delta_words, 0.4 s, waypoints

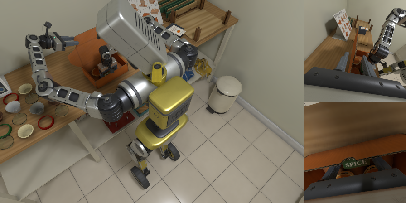R -268 991 860, -6 100 7, -77 0 -64, 89. L -423 732 879, 69 42 58, 64 0 -77, 40. Base. Camera 1007, 1 84 55, 100 -2 0

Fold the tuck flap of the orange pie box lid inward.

R down 9 tipaway 0 L right 5 down 5 away 5 tipaway 1 close 40
